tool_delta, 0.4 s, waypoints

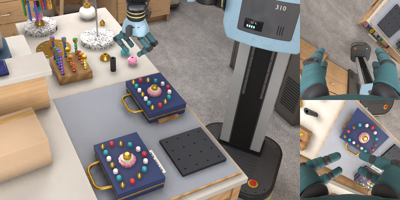R -26 708 1097, 0 100 0, 88 1 -47, 34, tips 19 -25 109, 19 25 110, -19 25 109, -19 -25 109. L 492 577 801, 0 100 0, -91 0 42, 112, tips 19 66 131, 19 -66 131, -19 -66 131, -19 66 131. Base. Camera 920, 2 64 77, 100 -3 0

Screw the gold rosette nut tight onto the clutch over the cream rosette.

R499498497501500500501t500500500i500500500m500499500r500500500 L500499500 B500500500
